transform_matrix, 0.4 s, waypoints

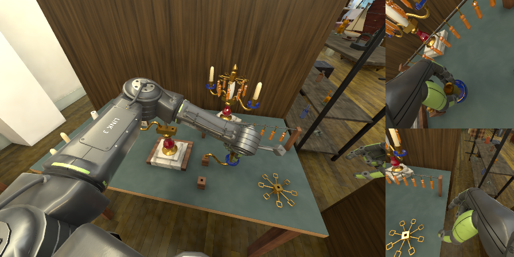R 519 -303 202, 0 50 -87, 100 0 0, 34, tips 15 13 124, 16 80 126, 6 43 74, -10 40 66, -21 39 59. L 504 29 86, -2 7 -100, -98 -19 1, 21, tips 16 -29 124, 24 -64 125, 6 -66 125, -9 -40 63, -21 -39 57. Base. Head 24 42. Camera 99 32 571, 68 30 -67, 41 -91 0
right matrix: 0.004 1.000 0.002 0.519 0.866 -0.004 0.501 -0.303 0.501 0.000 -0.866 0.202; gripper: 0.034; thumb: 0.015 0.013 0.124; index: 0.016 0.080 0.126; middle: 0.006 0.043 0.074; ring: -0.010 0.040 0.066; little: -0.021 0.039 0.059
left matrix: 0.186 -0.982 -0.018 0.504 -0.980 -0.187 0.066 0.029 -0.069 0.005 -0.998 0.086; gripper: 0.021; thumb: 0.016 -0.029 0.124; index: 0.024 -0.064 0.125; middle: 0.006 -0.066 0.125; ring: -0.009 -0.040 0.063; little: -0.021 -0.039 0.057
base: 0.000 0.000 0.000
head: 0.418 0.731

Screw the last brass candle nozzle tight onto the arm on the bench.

right matrix: 0.004 1.000 0.002 0.519 0.866 -0.005 0.500 -0.303 0.500 -0.001 -0.866 0.201; ring: -0.010 0.041 0.066
left matrix: -0.579 -0.815 -0.019 0.504 -0.814 0.577 0.066 0.032 -0.043 0.054 -0.998 0.086; gripper: 0.006; thumb: 0.016 -0.043 0.120; index: 0.023 -0.057 0.123; middle: 0.006 -0.060 0.122; ring: -0.010 -0.040 0.059; little: -0.021 -0.039 0.054
